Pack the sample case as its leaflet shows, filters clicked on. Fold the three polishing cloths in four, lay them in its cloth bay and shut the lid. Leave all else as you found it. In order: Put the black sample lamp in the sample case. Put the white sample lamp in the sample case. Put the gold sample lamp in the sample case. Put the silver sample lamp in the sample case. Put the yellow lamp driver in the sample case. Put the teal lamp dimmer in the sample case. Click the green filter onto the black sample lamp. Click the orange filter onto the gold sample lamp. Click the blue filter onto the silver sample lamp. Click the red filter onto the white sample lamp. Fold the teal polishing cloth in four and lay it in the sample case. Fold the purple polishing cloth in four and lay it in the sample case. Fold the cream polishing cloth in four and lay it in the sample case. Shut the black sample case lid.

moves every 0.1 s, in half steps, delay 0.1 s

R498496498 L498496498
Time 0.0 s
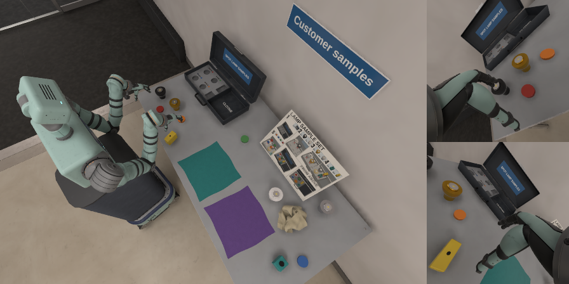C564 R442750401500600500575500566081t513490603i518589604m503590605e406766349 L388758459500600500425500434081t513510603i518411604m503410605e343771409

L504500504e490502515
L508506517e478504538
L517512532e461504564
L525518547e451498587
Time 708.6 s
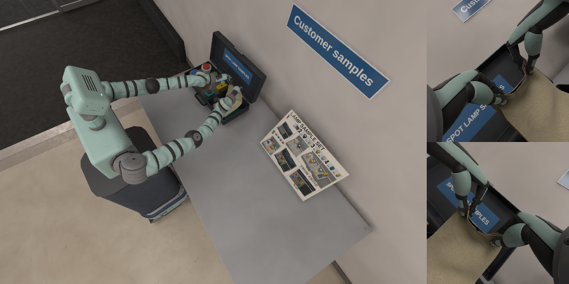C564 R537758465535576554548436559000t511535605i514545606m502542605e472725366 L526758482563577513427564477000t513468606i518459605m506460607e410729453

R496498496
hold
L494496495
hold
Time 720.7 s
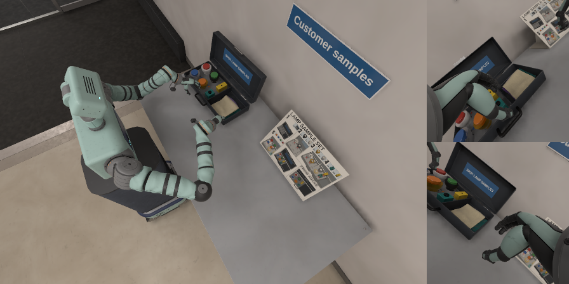C564 R503750401501596528576481563050t513508604i518570605m503570605e483716299 L469751460525596488408519465049t512491605i518430605m503430605e379758466

L471496525500492500500 B499500479
L469498525500492500500 B500500478
L469498525500490500500 B500501478
L469498527500490500500 B500501477
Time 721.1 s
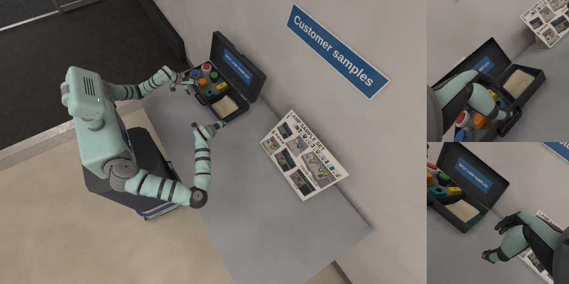C564 R504750393503596528580481557050t513508604i518570605m503570605e479716291 L468750459525596488408519465049t512491605i518430605m503430605e379759467

L467496529500492500500 B500501476
L467498531500490500500 B499501476
L467498529500490500500 B499501476
L465496528500490500500 B500501476
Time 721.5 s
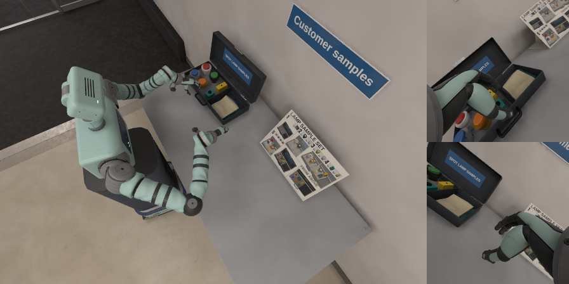C564 R506751384505596527584481552050t513508604i518570605m503570605e473716284 L469751459525596487409519465049t512491605i518430605m503430605e380759469

L467496529500490500500 B500501476
L469498529500490502500 B499501476
L467498529500490502500 B499501475
L465498528502490500500 B500501475
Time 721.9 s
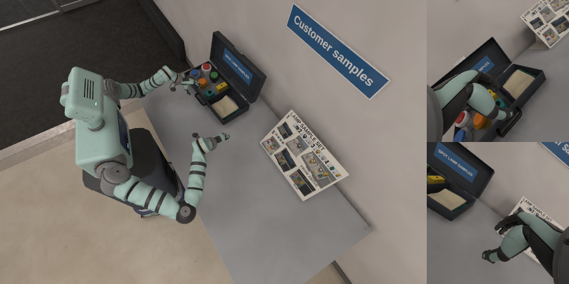C564 R507751374507596527587481545050t513508604i518570605m503570605e466716277 L469750459525596487408519465049t512491605i518430605m503430605e381759471

L467496529502492500500 B500501476
L469496529500492500500 B500501477
L469498527500490500500 B500501477
L467498527500490500500 B499501477
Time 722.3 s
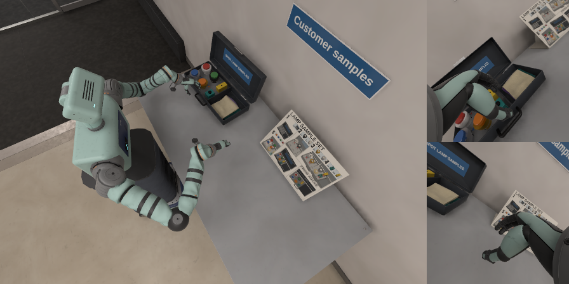C564 R507750364509596526590481539050t513508604i518570605m503570605e460716271 L469750459525596487408519465049t512491605i518430605m503430605e381759473

L469498527500490500500e472504501 B499501477
L467496525500492500500e474504499 B500501477
L469496525500492500500 B500501478
L473498525502492500500 B500501479
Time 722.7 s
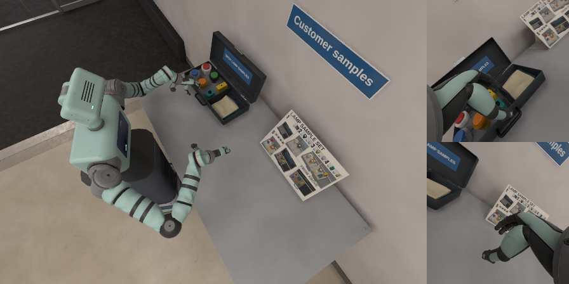C564 R507750355511596526593481532050t513508604i518570605m503570605e453716266 L469750459525596487408519465049t512491605i518430605m503430605e382760473

L473498523502492500500 B500501480
L473498523500492500500 B499500481
L476496522500492500500 B499500482
L476496518500492500500 B500501483
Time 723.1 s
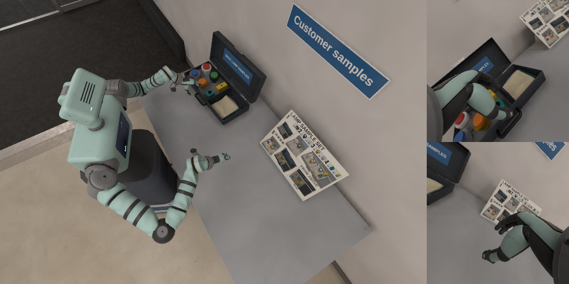C564 R506750347512596525595481526050t513508604i518570605m503570605e447716261 L469750459525596487408519465049t512491605i518430605m503430605e382760474

L476498518500494502500 B500501484
L480498518500494500500 B500501485
L482498518500494500500 B500501486
L482498516500496500500 B500500487
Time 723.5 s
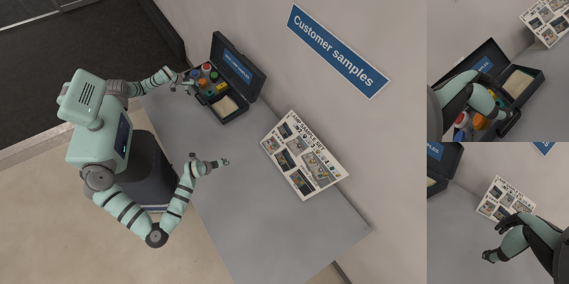C564 R505750341514596524596481522050t513508604i518570605m503570605e442716258 L469750459525596487408519465049t512491605i518430605m503430605e382759474

L482496514500496500500 B499500489
L485496508500496500500 B499500490
L485496508500496500500 B500500491
L487496509 B500500492
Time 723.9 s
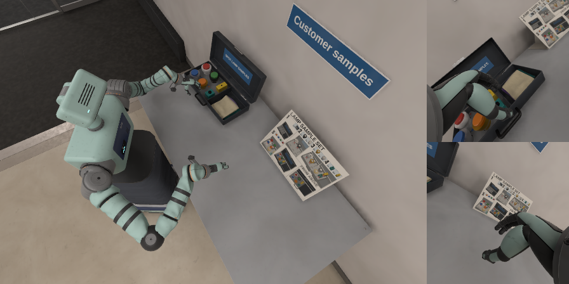C564 R504750337514596524596481519050t513508604i518570605m503570605e438716256 L469750458525596487408519465049t512491605i518430605m503430605e382759474

L493498507502498500500 B500501494
L493498505 B500501495
L494498503500498500500 B500500497
L494498501 B500500498
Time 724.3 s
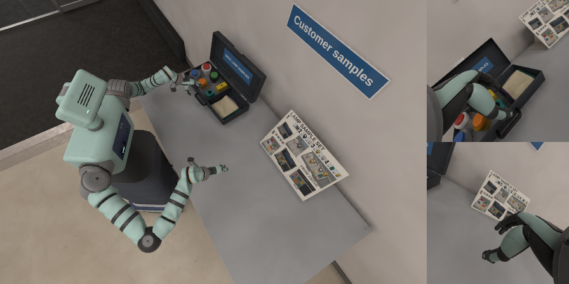C564 R503750335515596524597481517050t513508604i518570605m503570605e436716255 L469750459525596488408519466049t512491605i518430605m503430605e382759474

L496496500
R498498498
hold
hold
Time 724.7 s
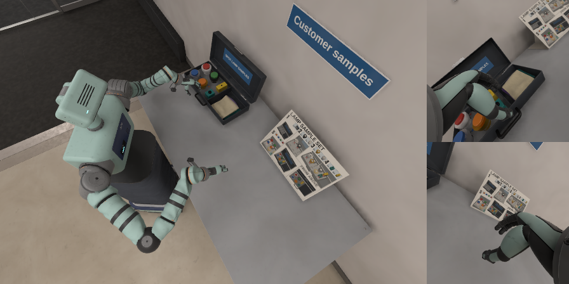C564 R503751334515596524597481517050t513508604i518570605m503570605e436716255 L469750459525596488408519466049t512491605i518430605m503430605e382759474

L498496500
L501488506502498498500
L507478513i500501500m500501500
L516468524504496498500
L521460532506492497500t501499500m500501500
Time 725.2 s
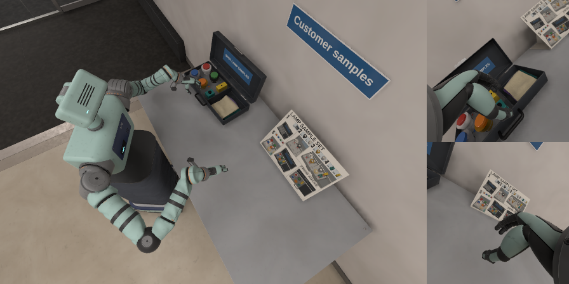C564 R503750334515596524597481517050t513508604i518570605m503570605e436716255 L471748461525596489409520465049t512491605i518430605m503430605e385756477

L524456537508492497500t501494500i500503500m500501500
L528454539509492495500t500498500i500502500m500502500
L530454539509492495500t500495500i500503500
L530456537509492495500t500501500i500501500m500502500e539478512
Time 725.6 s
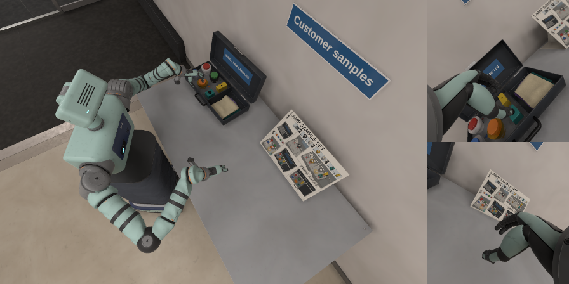C564 R503751334515596524597481517050t513508604i518570605m503570605e436716255 L477739470528596496412525460044t513488605i518432605m503431605e392750482

L530458537509492495500e539480508
L532460538509490495500t500501500e537476508
L534462536509490495500i500501500m500501500e536476506
L534464536509492495500e536478504
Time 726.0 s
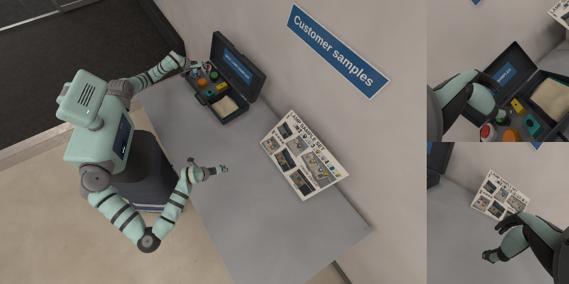C564 R503750334515596524597481517050t513508604i518570605m503570605e436716255 L485730479531595504415530456043t513489605i518433605m503433605e400745484

L536466536508492497500t500495500i500503500m500502500
L539468534508492497500t500498500i500502500
L541470534506494497500t500495500i500503500m500502500
L541470534504494498500t500499500i500501500
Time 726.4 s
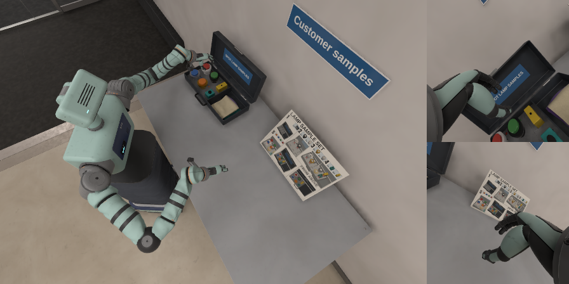C564 R503751334515596524597481517050t513508604i518570605m503570605e436716255 L494724487532594511418534453038t513486605i518435605m503434605e408739485

L542472537504494498500
L544472537504496498500i500501500
L547472535504496498500i501500500m500501500
L547474535504494498500i500501500
